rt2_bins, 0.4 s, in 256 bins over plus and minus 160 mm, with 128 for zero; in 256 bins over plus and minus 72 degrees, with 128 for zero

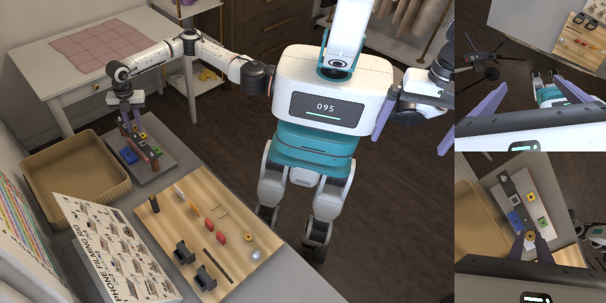R 178 -674 186, 0 0 -100, -39 92 0, 27. L 325 183 536, 0 0 -100, 0 -100 0, 128. Base. Camera 915 -40 1052, -63 -22 -75, -32 95 -1

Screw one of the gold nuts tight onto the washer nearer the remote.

0 89 66 141 128 128 132 213 128 128 128 128 128 128 0 128 128 128
